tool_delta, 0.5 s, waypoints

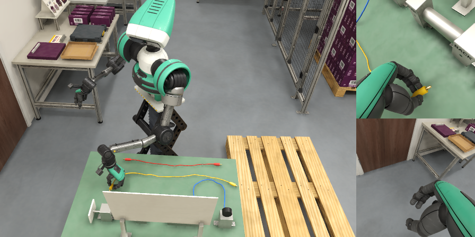R -588 1243 1521, -20 95 -25, -51 12 85, 27, tips 15 26 125, 24 68 126, 6 68 125, -10 40 66, -21 39 60. L -302 1323 975, -40 92 1, -90 -39 17, 8, tips 15 -37 123, 24 -60 125, 7 -60 124, -10 -43 56, -22 -41 51. Base. Camera 1380, 2 66 75, 100 -3 0

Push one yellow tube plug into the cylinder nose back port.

R500500500500500500499t500500500m500500500r500500500l500500500 L501487504498504484492t504474488i498511496m499513494r500500500l500500500 B500500500
